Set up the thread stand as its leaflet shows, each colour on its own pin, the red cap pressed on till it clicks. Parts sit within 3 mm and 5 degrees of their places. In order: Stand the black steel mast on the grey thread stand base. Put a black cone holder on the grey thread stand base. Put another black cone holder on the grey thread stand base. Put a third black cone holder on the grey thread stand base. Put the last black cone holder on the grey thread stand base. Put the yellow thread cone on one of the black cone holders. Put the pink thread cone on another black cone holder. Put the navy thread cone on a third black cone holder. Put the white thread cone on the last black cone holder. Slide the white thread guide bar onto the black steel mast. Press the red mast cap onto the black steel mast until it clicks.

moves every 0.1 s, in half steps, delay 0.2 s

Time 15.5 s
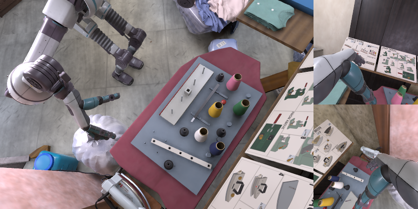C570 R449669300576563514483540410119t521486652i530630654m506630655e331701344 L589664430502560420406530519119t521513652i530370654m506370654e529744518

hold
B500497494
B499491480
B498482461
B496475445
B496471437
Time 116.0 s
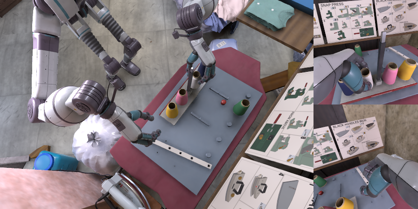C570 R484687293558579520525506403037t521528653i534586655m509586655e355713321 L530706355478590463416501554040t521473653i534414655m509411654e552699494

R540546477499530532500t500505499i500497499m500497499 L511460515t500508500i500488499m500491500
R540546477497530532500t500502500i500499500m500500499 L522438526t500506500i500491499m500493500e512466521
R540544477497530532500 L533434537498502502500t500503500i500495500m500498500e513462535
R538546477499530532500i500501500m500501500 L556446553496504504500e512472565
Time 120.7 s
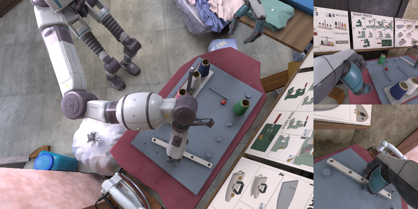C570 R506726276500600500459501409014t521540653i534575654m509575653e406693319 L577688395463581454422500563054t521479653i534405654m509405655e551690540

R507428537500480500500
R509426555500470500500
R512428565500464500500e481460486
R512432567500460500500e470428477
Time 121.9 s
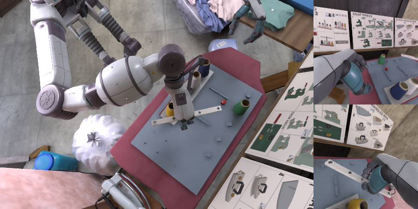C570 R512688309499600499525499403014t520541653i534575655m509576653e398667312 L577688395463581454422500563054t521479653i534405654m509405655e551690540

R512436565502460500500
R512434565502460500500e508470503
R512434567502460498500e508470503
R512434567502460498500e508474503
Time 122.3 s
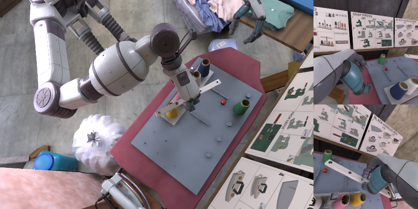C570 R515675322499600499551500414014t520541653i534575655m509576653e399661313 L577688395463581454422500563054t521479653i534405654m509405655e551690540

R512436567502460500500t505523492i498487495m499491496e516476505
R512440565502462500500e519472508
R511450561502468500500
R508478545502478500500
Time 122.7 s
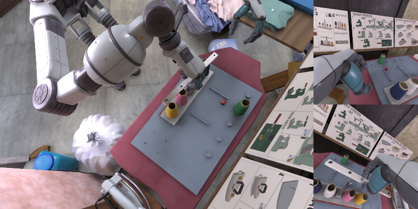C570 R517662336499600499572500431014t521541653i534575654m509576653e402656314 L577688395463581454422500563054t521479653i534405654m509405655e551689540

R506506525502486500500
R503518508
R500516502
R500508500
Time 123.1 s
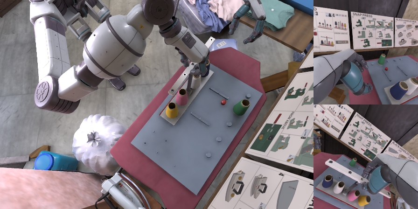C570 R518660342499600500580501440014t521541653i534575654m509576653e403656314 L577688395463581454422500563054t521479653i534405654m509405655e551689540

R500504500
hold
hold
hold
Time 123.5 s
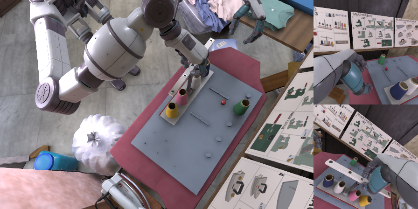C570 R518662342499600500580501440014t521541653i534575654m509576653e403657314 L577688395463581454422500563054t521479653i534405654m509405655e551689540

R498502500499502494500
R496506500497504490500
R496510500497504492500
R500512500
R502516502
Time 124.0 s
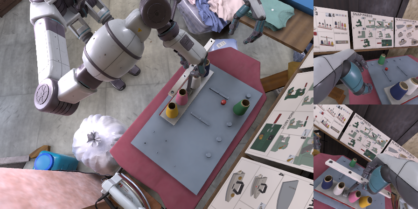C570 R518663342504600499578496438014t521541653i534575654m509576653e401658313 L577688395463581454422500563054t521479653i534405654m509405655e551689540

R502522500
R500528500
R498530500
R498520500
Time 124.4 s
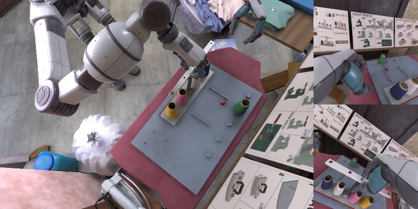C570 R518667342504600498578496438014t521541653i534575654m509576653e400661313 L578688395463581454422500563054t521479653i534405654m509405655e551689540

hold
hold
hold
R500502500t502511497i499493498m500495498 L487500485502504498500t500497500i500503500m500504500
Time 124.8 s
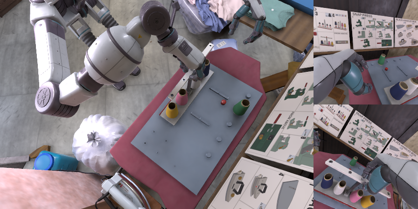C570 R518669342504600499578496438014t521541653i534575654m509576653e400662313 L577688395463581454422500563054t521479653i534405654m509405655e551689540

Rt499500500i500499500m500499500 L473498466503510494500t500493500i500506500m500507500
Rt500499500i500501500m500501500 L455498438505516490500t500490500i500510500m500510500
L447500419507520487500t500489500i500511500m500511500
Rt501500500i500501500m500501500 L444498405509524485500i500504500m500505500
R500498498i500501500m500502500 L449500397510524483500t500498500i500504500m500504500e518494389
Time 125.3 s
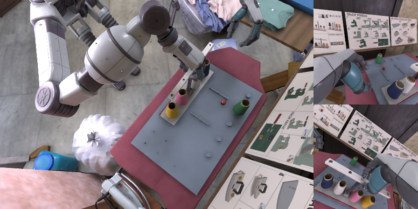C570 R518669342504600498578496438018t520538654i534576655m509577654e400662313 L571688387463583459427502569039t521472653i534412654m509413655e553691529

R500478498t500495500i500506500m500506500e500484500 L455498394510524483500t500498500i500502500e514486383
R495458494502502498500t500491499i500511499m500510500e496476500 L461498390510526483500m500503500e507486376
R474446474507508491500t500490500i500510500m500509501e467484491 L467498389507526485500t500501500i500501500m500501500e499484373
R452456450516514481500t501494500i500506500e431508484 L474506387508526483500t500499500m500501500e494480379
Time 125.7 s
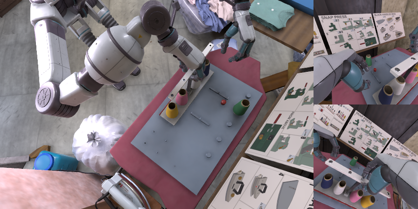C570 R518667342504600499578496438023t521536654i534579655m509581653e400660313 L561688367467590472441504580029t521467653i534418654m509418655e556689505

R434476426520518476500m500501501e396532477 L481524392510526481500t501493498i499504499m500503498
R427494419524518472500e383542482 L489542399510528481500t500499500i500501500m500499500
R427512419524520472500e373550487 L503568418510530481500
R430520424524520472500e368548495 L517582437510530481500t500503501
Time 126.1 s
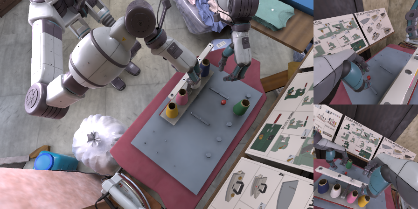C570 R509660332517598508571493430039t521528653i534587654m509588655e382664310 L557691345473595484458504591023t522463652i533420654m509421654e553685481

R432534428524520474500e367548503 L524590460508526483500
R434538430524518472500e367544511 L524584476505520484500
R434544430524520472500 L519564488503514488500
R434548432524520472500 L513544493503510492500
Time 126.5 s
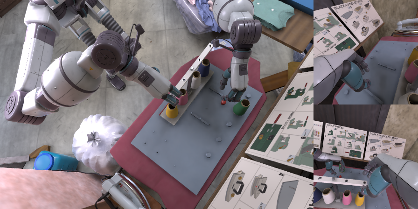C570 R496664317537591520559493420039t522528653i534587654m509587655e356673310 L560707334483598495477501597026t521465653i534419654m509419654e550688470

R437550434524520474500 L508524495
R441550441522518476500 L504516498500502498500
R456540454516514479500 L502508500
R469530467511510485500 L502504500
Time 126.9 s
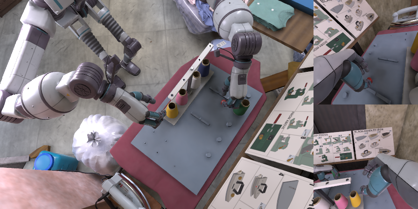C570 R484673304557578528547497412039t522528653i534587654m509587655e331679316 L563715332487599498483500599026t522466653i534419654m509419654e549690468

R484518481507506493500
R491512489504502496500 L502502500502502500500
R496506496502502498500 L500500500
L500500500500500500500
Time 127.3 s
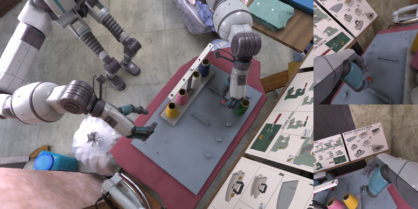C570 R478678298565570529541500409039t522528653i534587654m509587655e322679319 L563716333488599498483500599026t522466653i534419654m509419654e548690468

R498500498
hold
hold
hold
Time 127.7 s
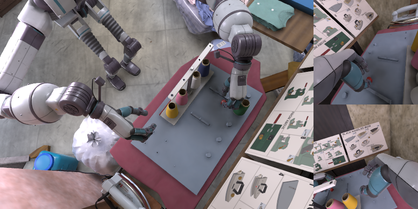C570 R478678298566569529541500409039t522528653i534587654m509587655e322679319 L563716333488599498484500599026t522466653i534419654m509419654e548690468

L500518500
L500536502
L500548502
L502540502
L500526500
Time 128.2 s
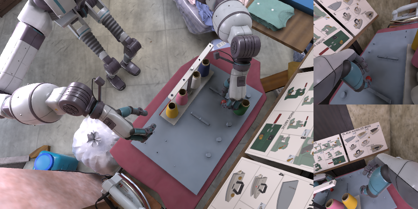C570 R478678298566569529541500409039t522528653i534587654m509587655e322679319 L563721333488599498484500599026t522466653i534419654m509419654e548693469

L500510500
hold
Lt498502500
Lt498502501
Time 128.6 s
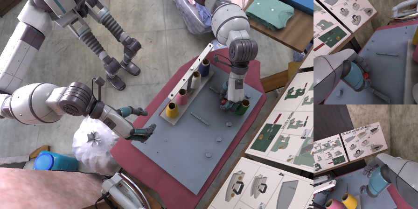C570 R478678298566569529541500409039t522528653i534587654m509587655e322679319 L563725333488599498484500599025t523464653i534419654m509418654e548695469

Lt498498500i500503500m500503500
Lt499497500i500504500m500505500
Lt499496500i500504500
Li500504500m500505500
Lt500497500i500504500m500506500
Lt500496500i500504500
Lt500501500i499500500m500506499
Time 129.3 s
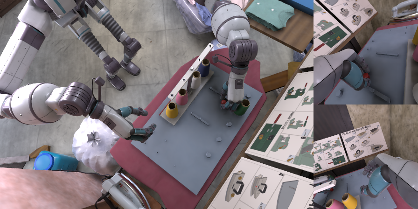C570 R478678298566569529541500409039t522528653i534587654m509587655e322679319 L563725333488599498484500599017t522460653i534424655m509422655e548695469

Lt500499500i500501500m500502499
Lt501489497i499505498m500506497
Lt502478493i499511497m499509496
Lt503472489i498514495m499513494
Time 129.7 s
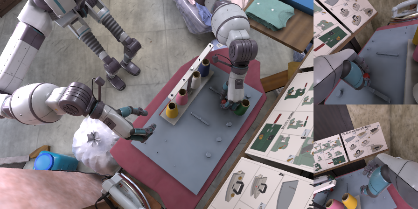C570 R478678298566569529541500409039t522528653i534587654m509587655e322679319 L563725333488599498484500599015t522461653i534425655m509425655e548695469

Lt502474490
L500492500t502474490m499513494
L500474500i497514495
L494448501e508470499
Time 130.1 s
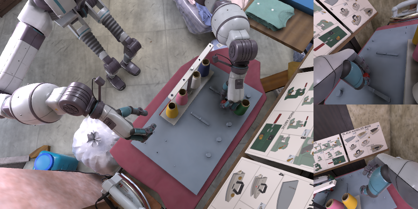C570 R478678298566569529541500409039t522528653i534587654m509587655e322679319 L563725333488599498484500599010t522457652i535427654m509426654e548695469

L484424505t502481494i497511497m500511496
L469410509t501483495i497509497m500510497
L457402512500502500500m500509496
L450398516
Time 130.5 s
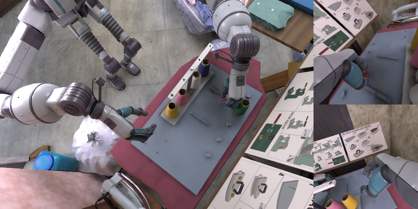C570 R478678298566569529541500409039t522528653i534587654m509587655e322679319 L561714334488599498484500599011t522457653i534427655m509426655e549688469

L448396516502502500500t502479492i498511496m499510495e508452501
L448396516502502500500t502476491i498512496m499511495e508444499
L448396516t503473490i498513495m499513494
L448396516
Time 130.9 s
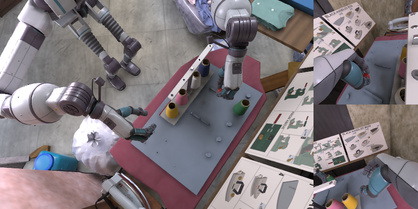C570 R478678298566569529541500409039t522528653i534587654m509587655e322678319 L551693336488599498485500599011t522458653i534427655m509426655e551679470

L446398515502502502500
L446398515
L442402517500504500500e499446488
Re498494500 L436414521
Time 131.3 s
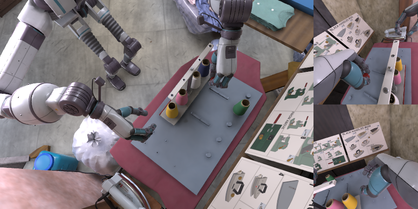C570 R478678298566569529541500409039t522528653i534587654m509587655e322679319 L541672340488599498485500599010t522457653i534427655m508426654e551670467

L428436524
L434468520
L451498514
L473516506502502502500
